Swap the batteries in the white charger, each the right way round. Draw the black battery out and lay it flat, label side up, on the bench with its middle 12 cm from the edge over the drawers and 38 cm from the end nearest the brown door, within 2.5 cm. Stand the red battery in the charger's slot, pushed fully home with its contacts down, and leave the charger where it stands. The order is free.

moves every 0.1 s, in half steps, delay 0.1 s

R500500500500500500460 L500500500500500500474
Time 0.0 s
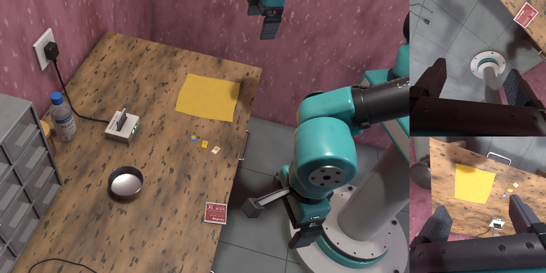C551 R550644460500600500523500403094 L555660332500600500477500597094

R493504498499494504460 L494502508499502502500
R481508497499486511461 L485504523497504505500
R459518494499472519500 L469510546496510507500
R439528487497456528500 L452516567495514512500
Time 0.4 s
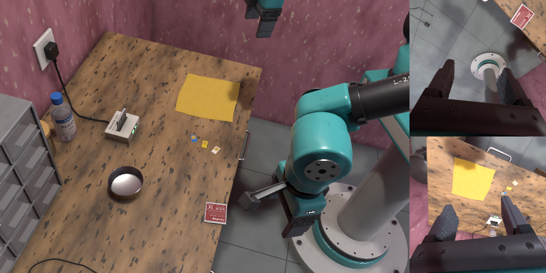C551 R547645459494600499531501405066 L552661335497600499480501598068

R419538484497442536500 L439522583494516516500
R404544480499430544500 L432524593494518518500
R394550477498426548500 L426528596497520519500
R389554474498424548500 L424530595497518521500
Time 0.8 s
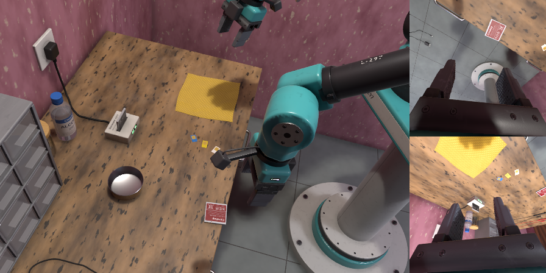C551 R528654455469595489568514428050 L538666353486599496492503600068

R387556474498426548500 L424532593499516521500
R387556472498428548500 L419534592499516521500
R389556474498432548500 L421534590502516522500
R390554476499438550500 L421534585504514522500
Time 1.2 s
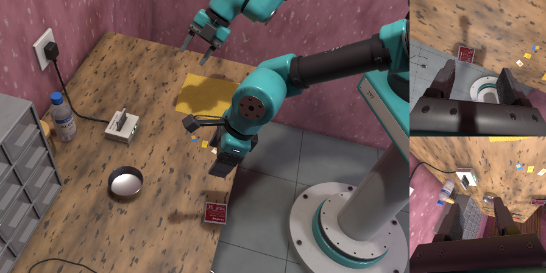C551 R504666448450580466587542472050 L521673374470595497504504600068

R390554478499440552500 L421536583504512522500
R390556476500442554500 L419538584504512522500
R392560475501446558500 L415540585506512523500
R394560477502448562500 L415542583507512525500
